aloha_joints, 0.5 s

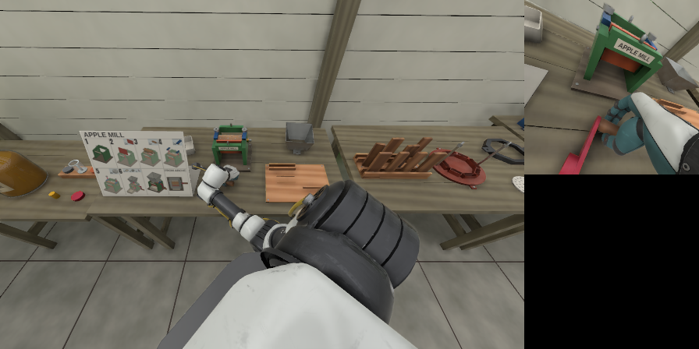R joints 15 4 75 -30 -72 79, 500 -350 787, 13 5 -99, 32 -95 -1, 18, tips 14 28 124, 24 61 125, 6 61 125, -10 42 56, -22 41 52. Torso joints 399. Base. Head -50 51. Camera 45 -62 1495, 39 -48 -79, -77 -64 1
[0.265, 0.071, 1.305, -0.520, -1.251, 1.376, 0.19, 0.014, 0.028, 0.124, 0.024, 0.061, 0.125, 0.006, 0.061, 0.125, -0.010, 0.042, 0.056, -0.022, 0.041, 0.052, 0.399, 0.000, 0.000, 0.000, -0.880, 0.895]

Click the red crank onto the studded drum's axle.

[0.152, 0.255, 1.551, -0.352, -1.301, 1.256, 0.04, 0.016, 0.047, 0.119, 0.022, 0.052, 0.122, 0.006, 0.051, 0.121, -0.011, 0.043, 0.056, -0.022, 0.042, 0.051, 0.399, 0.000, 0.000, 0.000, -0.878, 0.894]
